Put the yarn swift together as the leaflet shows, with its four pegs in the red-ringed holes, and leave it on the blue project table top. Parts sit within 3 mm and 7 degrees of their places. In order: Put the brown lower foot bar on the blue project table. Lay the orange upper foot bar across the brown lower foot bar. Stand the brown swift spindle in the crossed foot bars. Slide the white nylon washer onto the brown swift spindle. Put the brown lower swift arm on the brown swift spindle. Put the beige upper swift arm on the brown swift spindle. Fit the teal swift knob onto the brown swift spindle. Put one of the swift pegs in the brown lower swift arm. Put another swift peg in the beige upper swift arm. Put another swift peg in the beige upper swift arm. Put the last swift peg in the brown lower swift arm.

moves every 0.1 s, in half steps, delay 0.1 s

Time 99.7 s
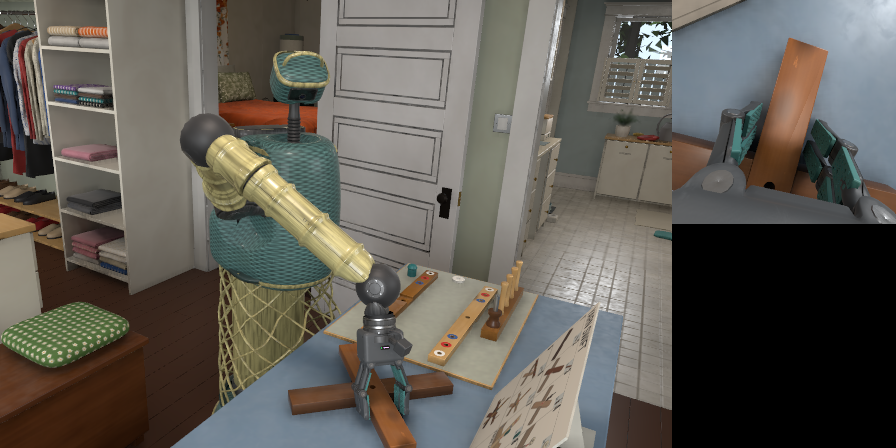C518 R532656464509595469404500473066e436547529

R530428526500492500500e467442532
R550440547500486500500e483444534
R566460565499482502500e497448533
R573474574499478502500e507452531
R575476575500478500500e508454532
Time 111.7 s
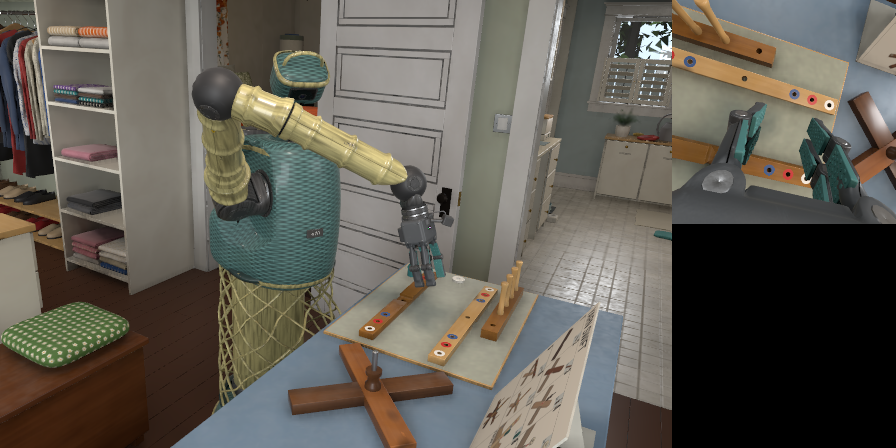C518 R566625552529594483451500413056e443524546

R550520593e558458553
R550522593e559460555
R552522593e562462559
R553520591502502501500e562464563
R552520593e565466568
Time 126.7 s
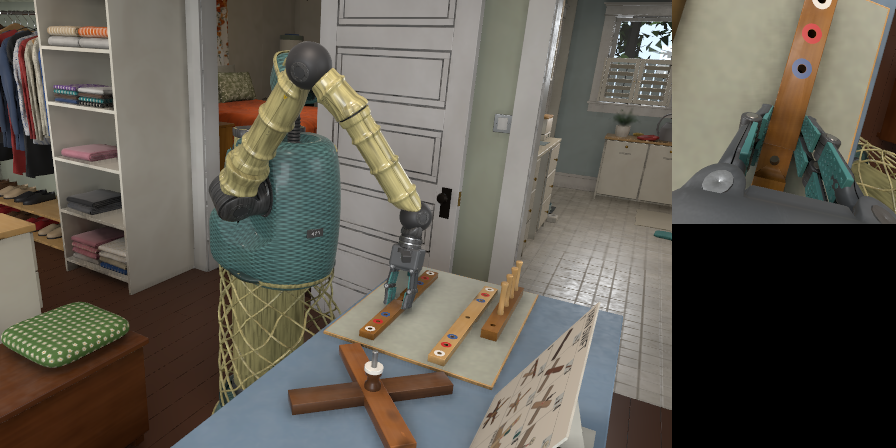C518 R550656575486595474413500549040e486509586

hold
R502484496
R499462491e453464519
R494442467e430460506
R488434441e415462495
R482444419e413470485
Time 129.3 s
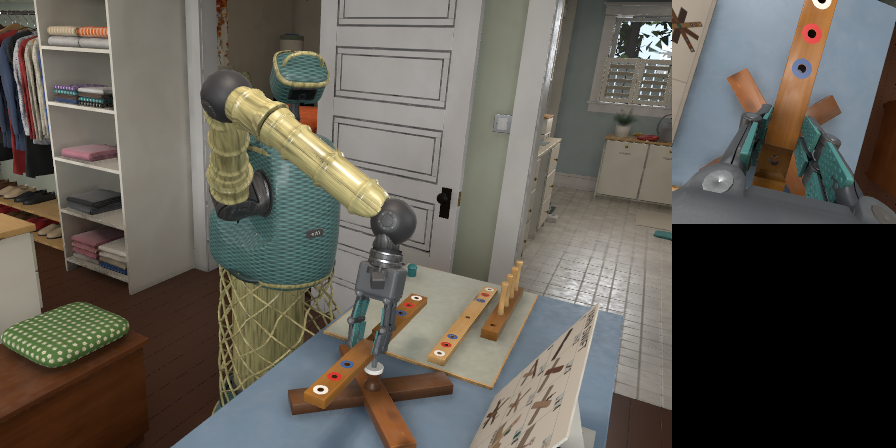C518 R524628470485595473413500548040e444527543

R502506501
R503506499
hold
hold
R503502499
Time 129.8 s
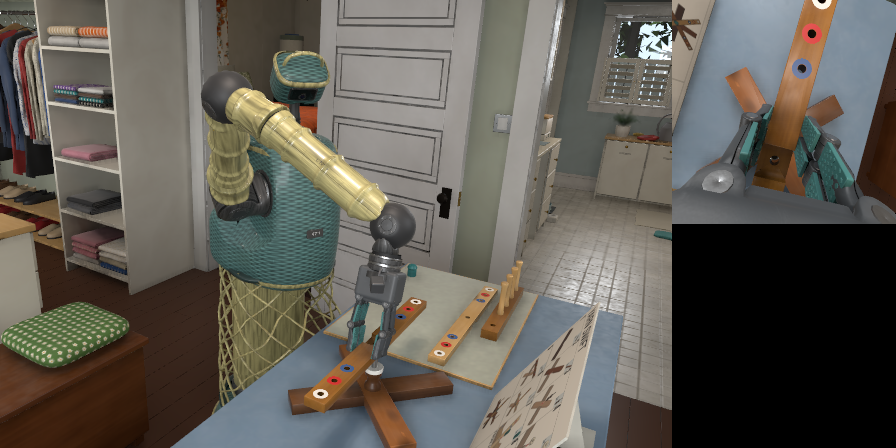C518 R524629471486595473413500548040e444527543

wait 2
R503506499502502501500
R503510499503502499500
R501512498503500499500
R501512498
R503512499
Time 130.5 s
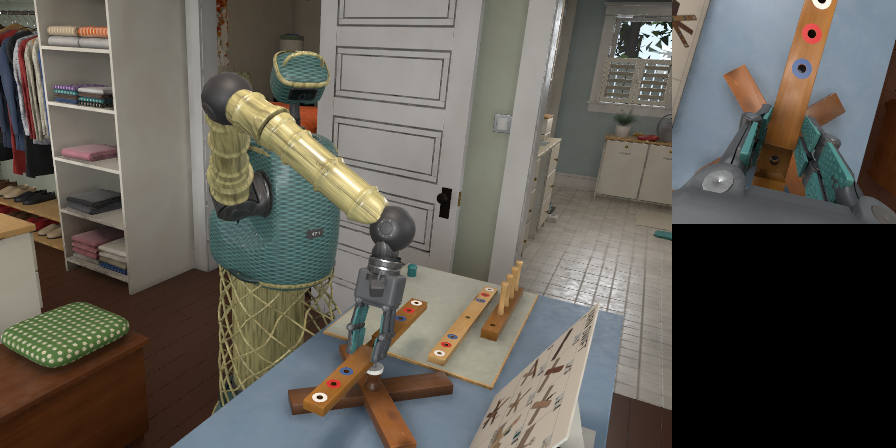C518 R523631471486596474413500549040e445528543

R503512499
hold
hold
hold
R503502497
hold
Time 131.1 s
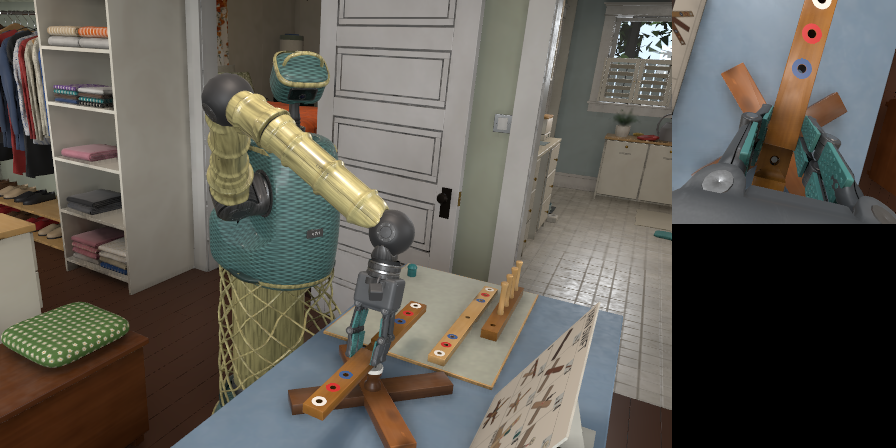C518 R523632471486596474413500549040e445529542

hold
R503514499
R503528499
R503534497e479484509
R502532496e477484508
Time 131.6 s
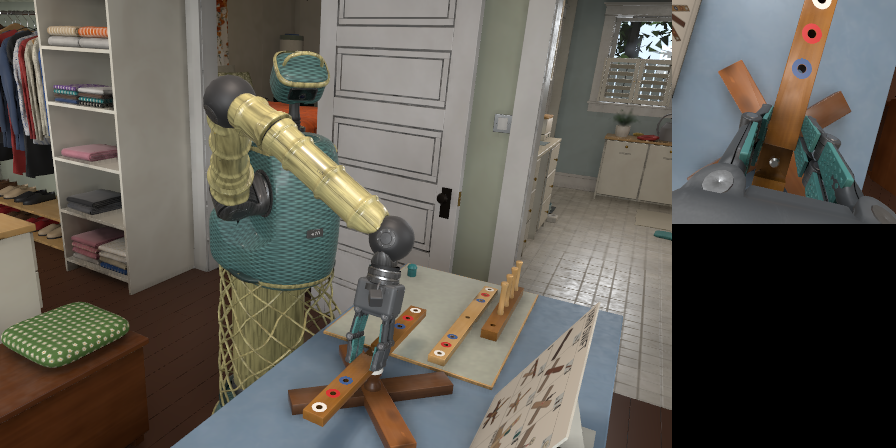C518 R524637471485596474413500549040e446530541

R501522498e478480512
R503512499500500500516
hold
hold
hold
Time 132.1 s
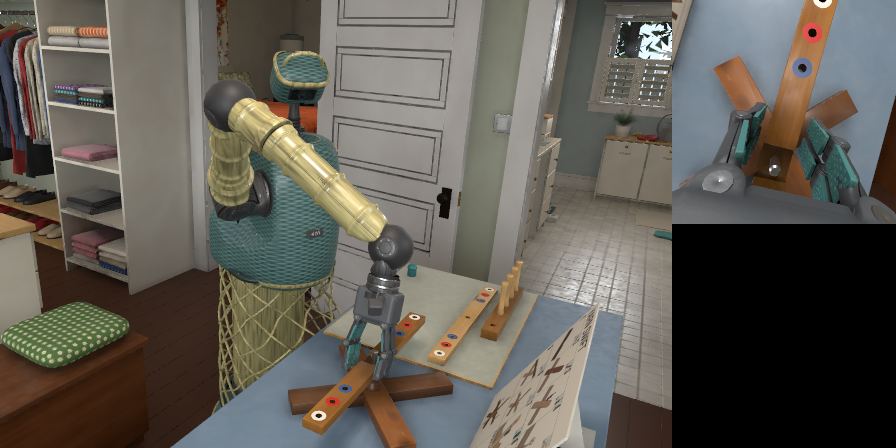C518 R524640471486596474413500549056e447532540

hold
hold
R503484499
R508464506
R526452526e479446539
R546452550e493442547
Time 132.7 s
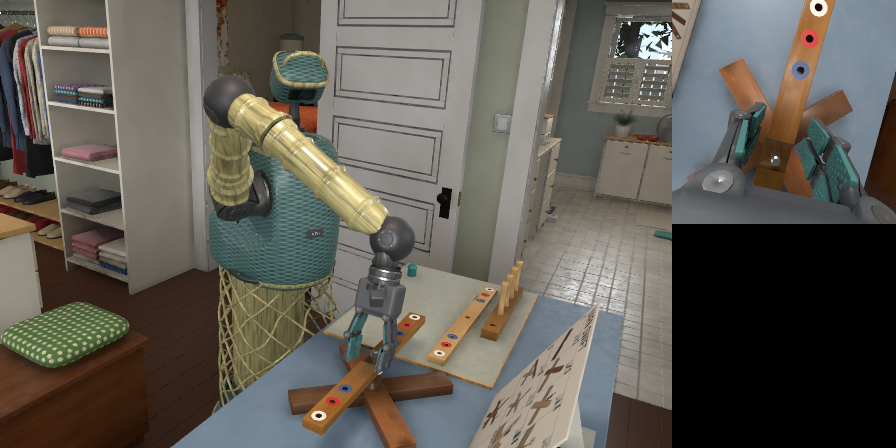C518 R526633474486596474413500549056e447528543

R561468567499500502500e510444554
R570488577e522450555
R573500580e530454554
R572508582500500500500e533456551
R574512583497500501500e535460551
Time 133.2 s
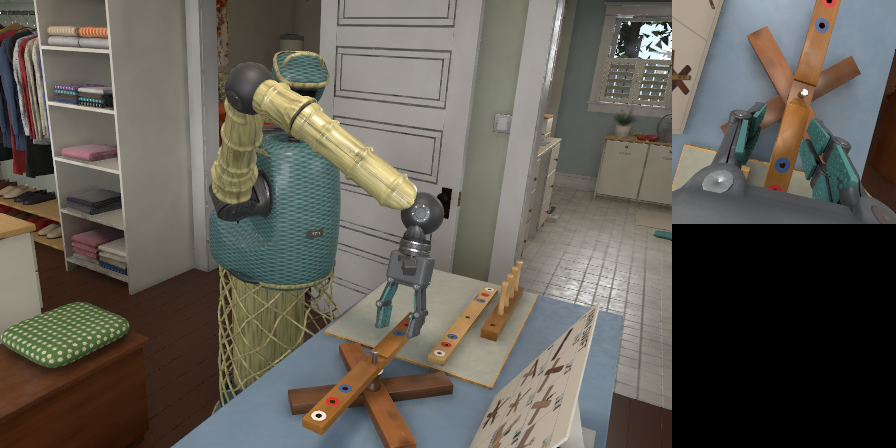C518 R544629495485595473413500549056e459522552

R574512581e537464552
R574514581e539468553
R573512580500502500500e538468555
R570512581e539470557
R572512582500500500500e539472557
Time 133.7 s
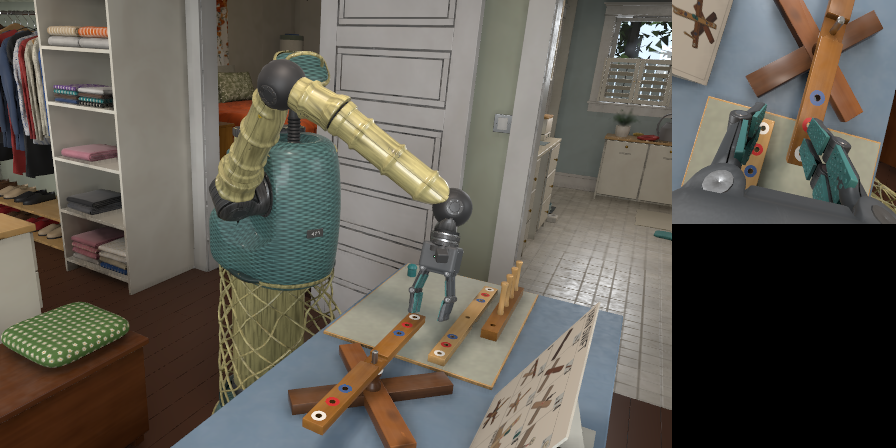C518 R563631519484595472413500550056e476520562

R573514580e541476556
R572516578500500500500e541478556
R568524576e541482556
R562530569500500500500e540488554
R553542559e537494546
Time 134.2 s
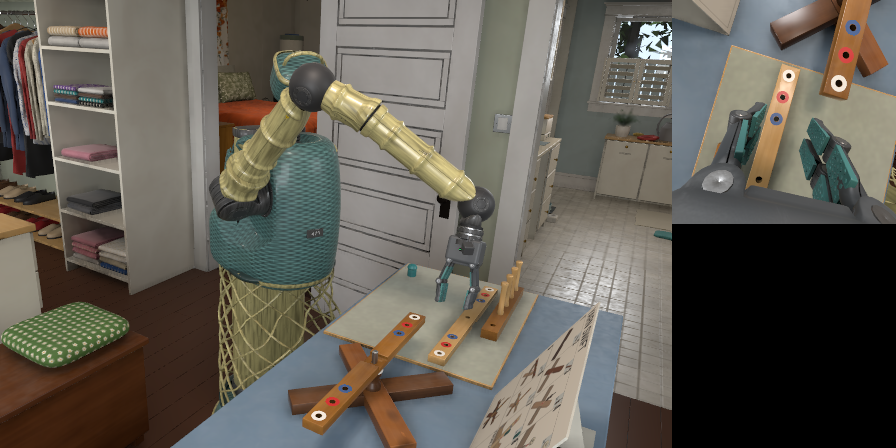C518 R582636541483594471413500550056e493523573

R542554546500500500500e532496537
R526556526e521496526
R513546510e505490519
R504526502e493480517
R503512499e486474518
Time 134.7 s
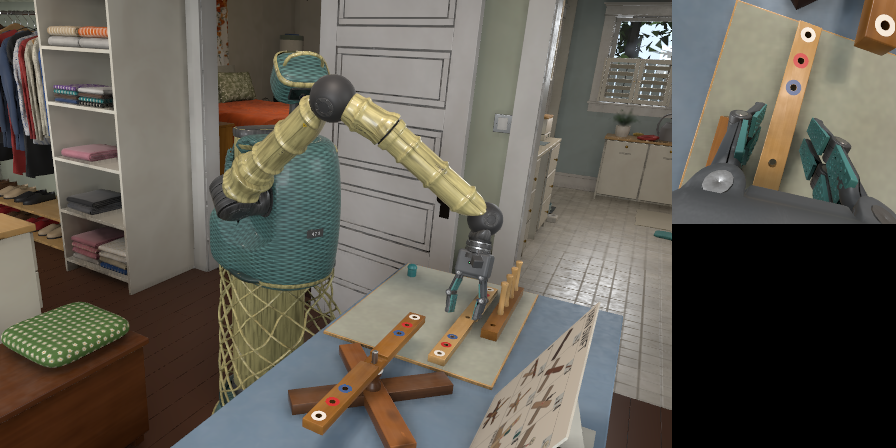C518 R588648548483594471413500550056e502528575

Re483470519
R503504499
R501504498
hold
R503506499
R503516499
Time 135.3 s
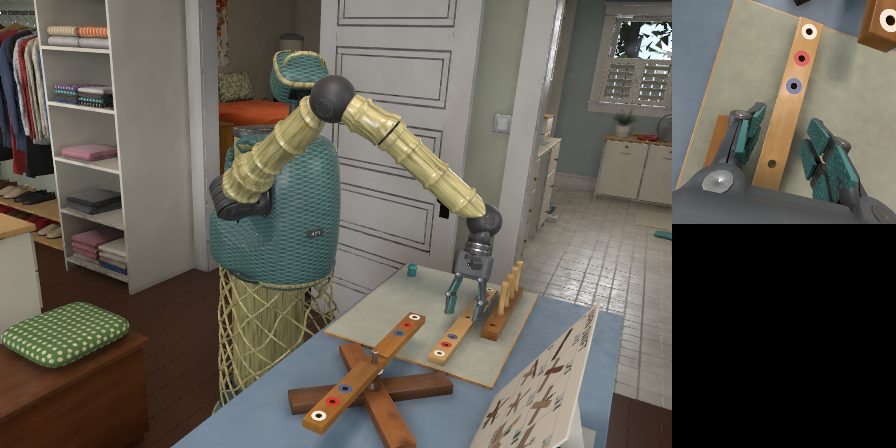C518 R588648548483594471413500550056e503528575

R501528498
R502536496
R502536496e494486510
R501524498
R501514498
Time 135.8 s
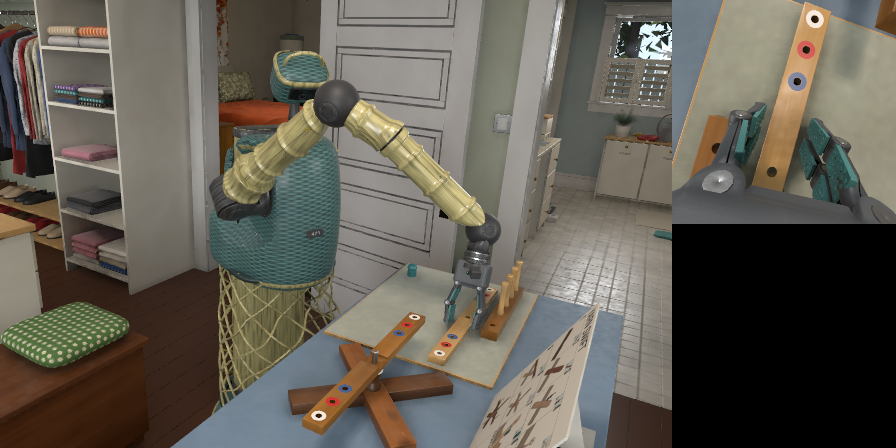C518 R588655548483594471413500550056e505532574

hold
hold
R503502497500500500460
R502502496500500500460
R501502498500500500460
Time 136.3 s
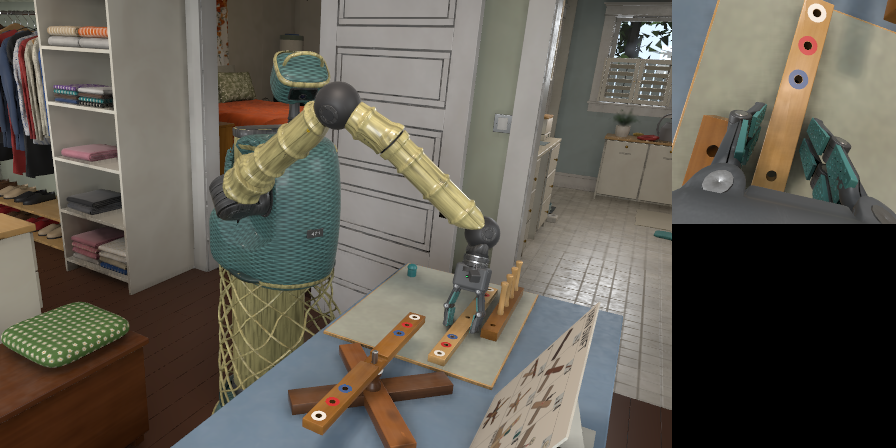C518 R588656548483594471413500550044e505532574

R503504499500500500490
R503504499500500500490
R503504499500500500490
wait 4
R502484496500498500500
R499464491500496500500
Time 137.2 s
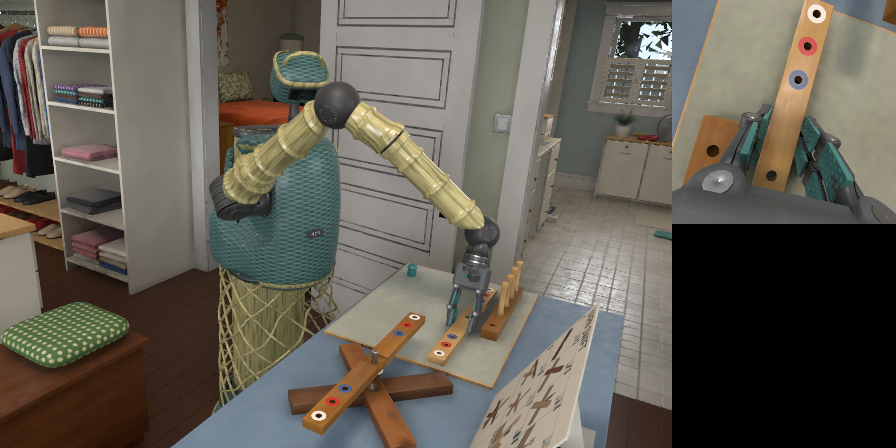C518 R587655548483594471413500549040e505531575

R489442476501486498500e439442505
R475432457503476499500e417436491
R466440442502468501500e409440484
R464456437500464500500e407450478
R464468437500464500500e406458476
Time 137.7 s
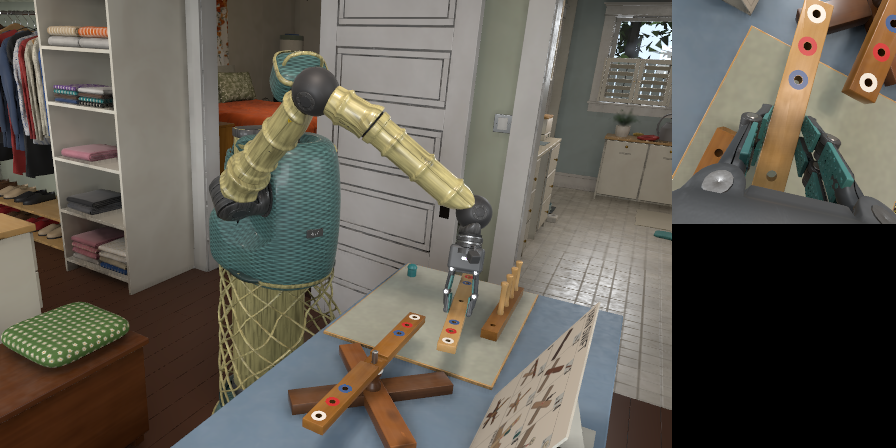C518 R580639536492594468404500526040e488523568

R460472435502464501500e407462474
R461474434502464501500e405468473
R462478434500464500500e403474472
R462480434500462500500e401480473
R462478436500464500500e399482473
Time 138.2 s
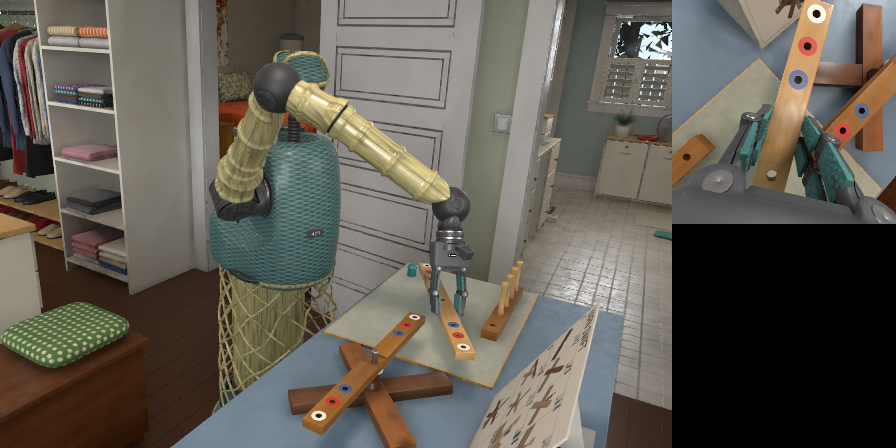C518 R569631518504594467401500490040e466522555

R460480435500464500500
R462480436502464501500
R464480437502464501500
R462480434500464500500e396506474
R460482435500464500500e396512474
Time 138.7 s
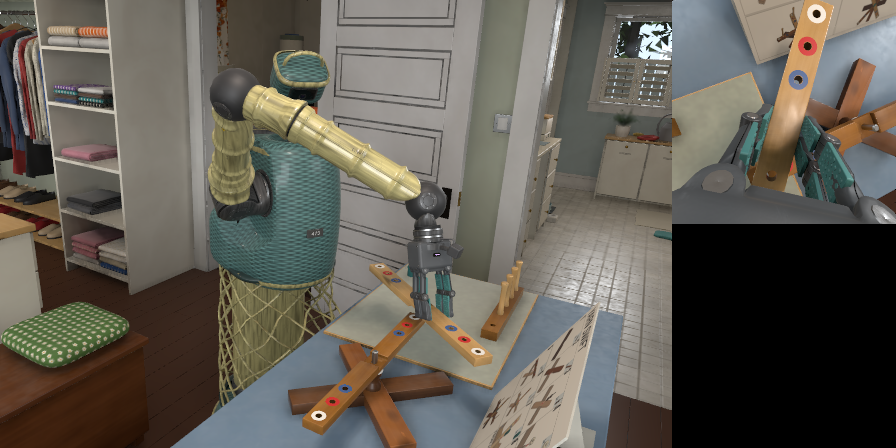C518 R557624501515594470411500455040e444528543

R460480435500464500500e399514477
R462480436500464500500
R465486440502464501500
R465492440502466501500
R466498440500468500500e424524485
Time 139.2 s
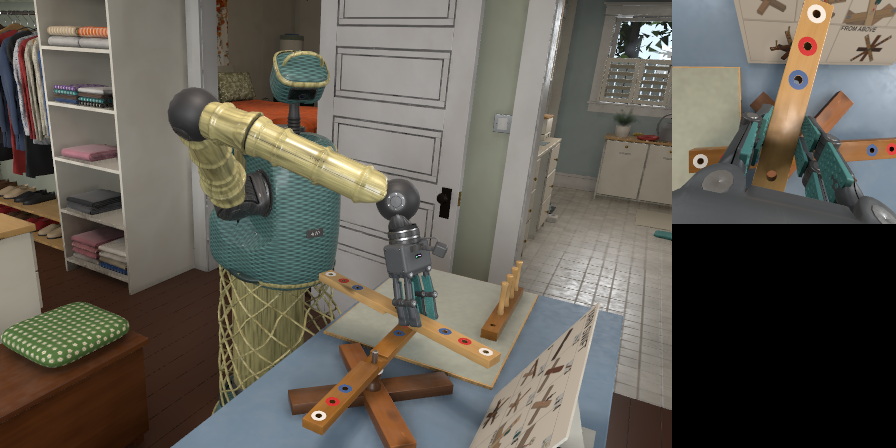C518 R546619484525594478432500427040e426539533

R468510443500468500500e428530485
R470522448500470500500e437526489
R479538463500480500500e451518493
R491546479500490500500e462510497
R499538493499496502500
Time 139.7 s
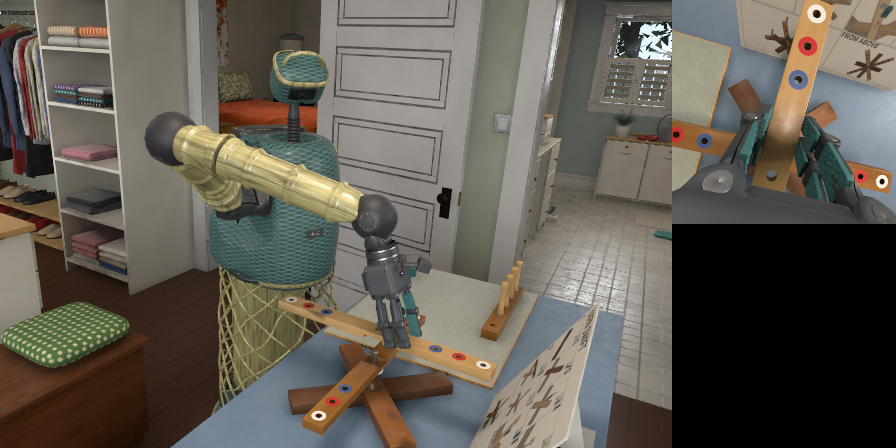C518 R539626473530594484450501413040e418551527

R501522498
R503510499
R503508499
hold
R502504496
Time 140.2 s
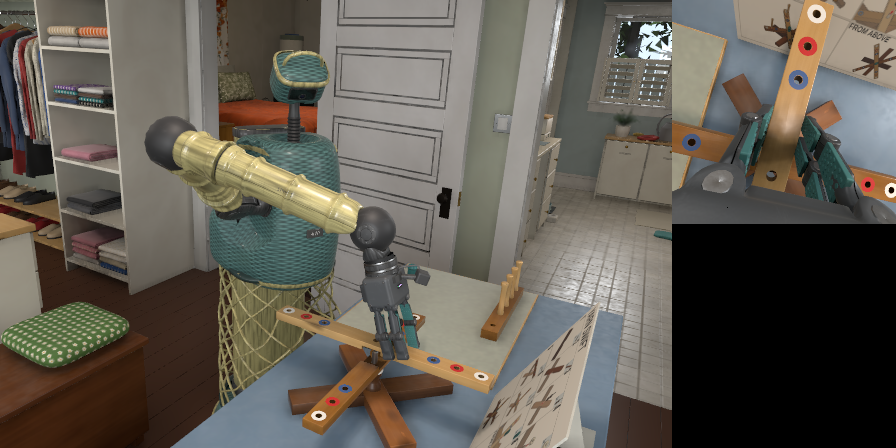C518 R539630473529594483451500413040e418551526

hold
hold
hold
R503508499500498500500
R503514499
R503514499
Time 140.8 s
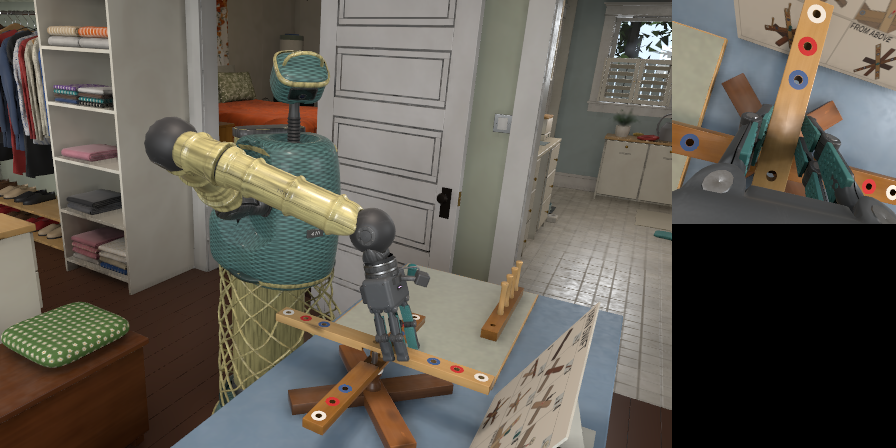C518 R539631473530594484451500413040e418552526

R503512499
R501512498
R502512496
R502512496
R503512497
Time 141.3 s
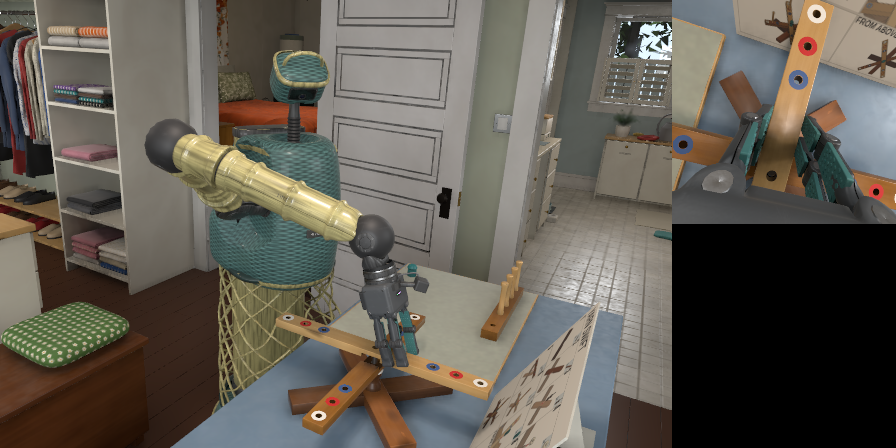C518 R539634473530594484451500413040e418553526

R503508499
hold
hold
R502512496
R502520496
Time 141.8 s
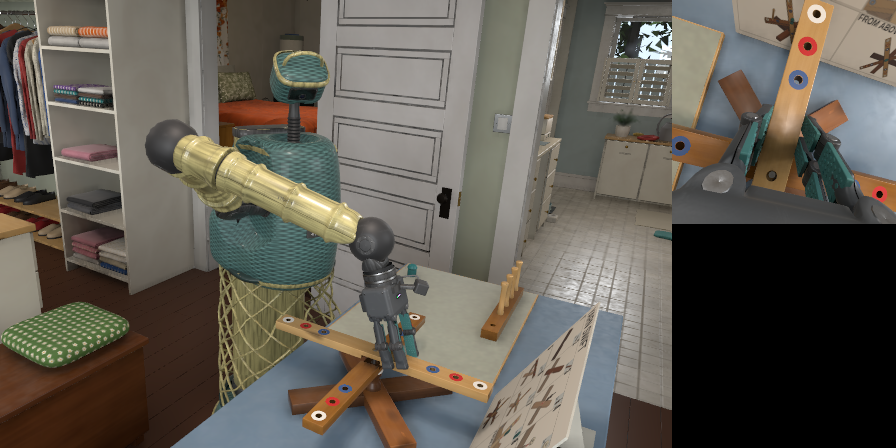C518 R539635473530594484451500413040e419553525

R501526498
R501524498e474490506
R503516499e473490508
R503510497502500501516
hold
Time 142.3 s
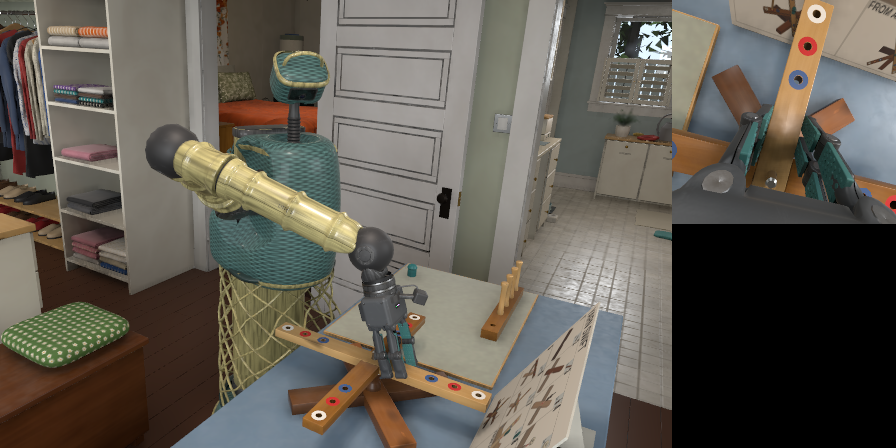C518 R539640473529594484451500413041e419556524

hold
hold
hold
hold
R503484499
R503464503
